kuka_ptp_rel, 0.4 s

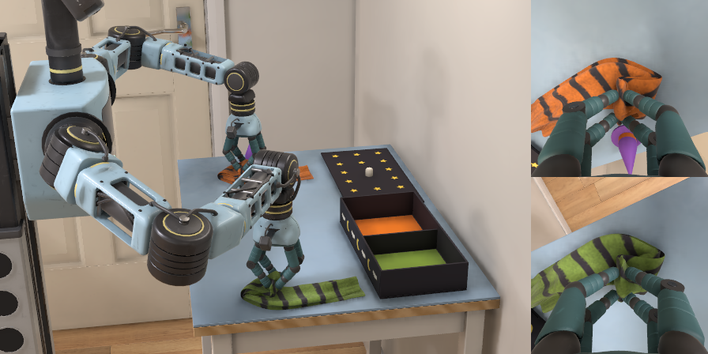R joints 64 55 -71 117 76 -94 -99, 416 -201 31, 0 0 -100, -93 37 0, 6, tips 19 -8 129, 19 15 129, -19 9 131, -19 -8 130. L joints 95 80 -106 111 87 -80 4, 419 369 33, 0 0 -100, -89 46 0, 4, tips 18 12 130, 19 -8 130, -19 -9 130, -19 9 130. Torso joints 602. Base. Camera 224 -1644 861, 11 91 -39, 99 -13 -3

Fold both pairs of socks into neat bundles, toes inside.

R: PTP_REL {A1 0.22, A2 -0.26, A3 0.15, A4 -1.47, A5 0.08, A6 0.03, A7 -1.22}
R: GRIP(51.0)
R: SET_thumb({thumb_x 0.4, thumb_y -6.6, thumb_z -0.1})
R: SET_index({index_x 0.0, index_y 6.0, index_z 0.0})
R: SET_middle({middle_x 0.0, middle_y 8.2, middle_z -0.2})
R: SET_ring({ring_x 0.0, ring_y -7.6, ring_z 0.0})
L: PTP_REL {A1 -0.24, A2 -1.55, A3 0.19, A4 -1.30, A5 0.28, A6 0.17, A7 0.22}
L: GRIP(51.7)
L: SET_thumb({thumb_x 0.0, thumb_y 5.4, thumb_z -0.2})
L: SET_index({index_x 0.0, index_y -6.0, index_z -0.1})
L: SET_middle({middle_x 0.0, middle_y -8.1, middle_z -0.1})
L: SET_ring({ring_x 0.0, ring_y 7.6, ring_z -0.1})
